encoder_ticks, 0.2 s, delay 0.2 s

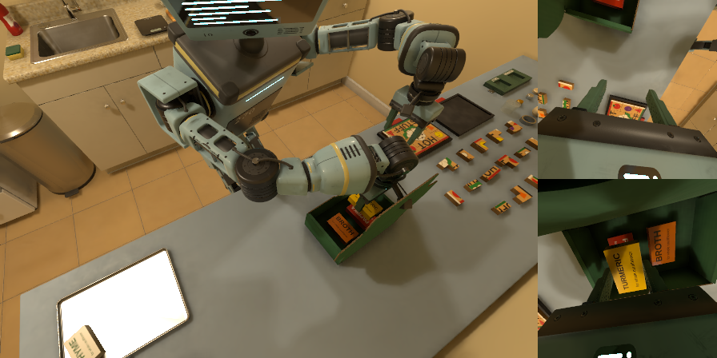R joints 119 6 -86 62 89 -95 68, 598 -24 953, 0 0 -100, -22 -98 0, 51. L joints 135 29 -90 82 104 -101 -47, 554 160 1072, -1 0 -100, -98 21 1, 70. Torso joints 395. Base. Camera 643 -470 1584, -41 40 -82, 72 69 -2
3405,2121,1070,2751,3065,972,2821,51,3582,2380,1030,2986,3232,900,1508,70,395,0,0,2048

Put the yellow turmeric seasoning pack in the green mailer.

3364,2112,1043,2737,3043,1023,2815,49,3582,2381,1030,2987,3233,900,1508,70,395,0,0,2048
